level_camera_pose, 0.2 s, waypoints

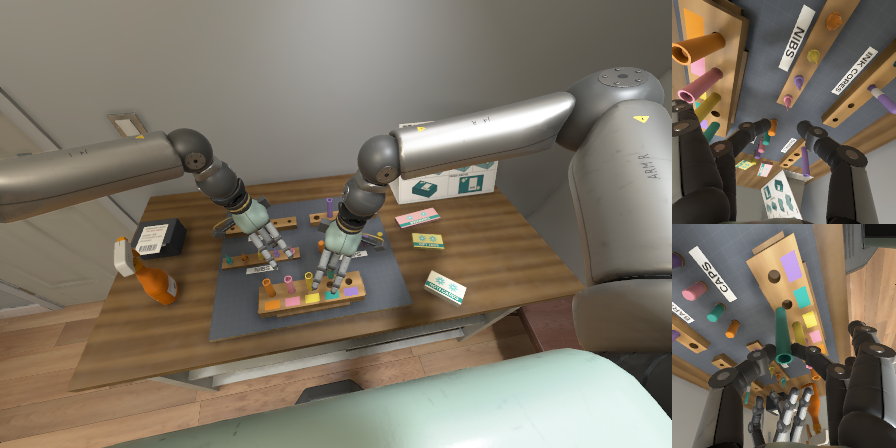R -11 530 317, -26 96 1, -17 -3 -99, 13, tips 0 -17 145, 23 78 145, 0 14 147, -23 82 144. L -183 548 401, 25 96 10, -49 4 87, 29, tips 0 24 145, 23 -100 131, 0 -23 146, -23 -100 131. Base. Camera 712, 0 78 63, 100 0 0
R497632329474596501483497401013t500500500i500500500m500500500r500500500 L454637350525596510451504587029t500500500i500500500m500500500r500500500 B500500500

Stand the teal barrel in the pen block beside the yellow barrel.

R496636326473596501483496401000t500511496m500483493 L445638359525596510450504587030i500496497r500497497
